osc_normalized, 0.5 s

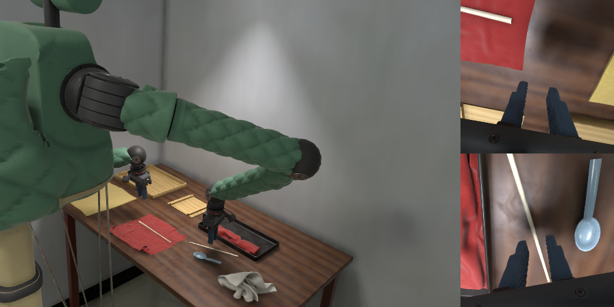R 591 -162 55, 0 1 -100, -94 -33 0, 24. L 549 258 97, 17 0 -99, -1 100 0, 26. Base. Camera -443 -1088 957, 71 60 -35, 67 -74 9

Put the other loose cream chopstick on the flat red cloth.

[0.050, -0.081, -0.085, -0.001, 0.003, 0.040, 0.56, 0.000, -0.003, 0.001, 0.000, 0.000, 0.000, 0.52, 0.000, 0.000, 0.000]
